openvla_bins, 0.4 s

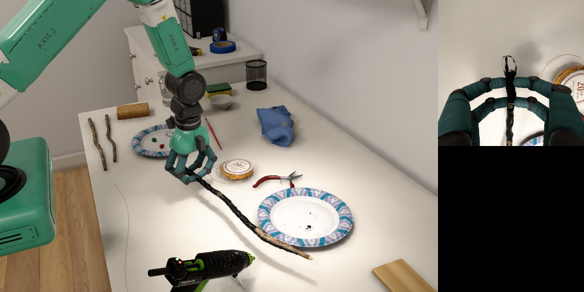R -66 78 1070, 3 85 52, 77 -35 54, 8, tips 18 -13 129, 18 11 129, -18 11 129, -18 -11 129. Camera 627, -6 -87 -49

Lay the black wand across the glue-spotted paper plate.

131 129 126 128 124 127 0 128 128 128 128 128 128 128 128 128 128 128 128
